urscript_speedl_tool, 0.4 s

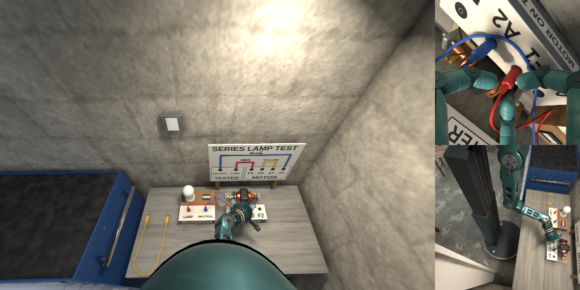R 127 875 348, 14 83 54, -94 28 -18, 27, tips 0 -22 137, 18 11 137, -19 11 136. Base. Camera 955, 0 74 67, 100 0 0

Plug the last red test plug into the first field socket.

speedl(in_tool([-0.001, -0.001, -0.010, 0.00, 0.00, 0.00]), a=5)
rq_move(206)
set_thumb([0.000, 0.000, -0.002])
set_index([0.000, 0.000, 0.000])
set_middle([0.000, 0.000, 0.000])
set_base([0.000, 0.000, 0.000])
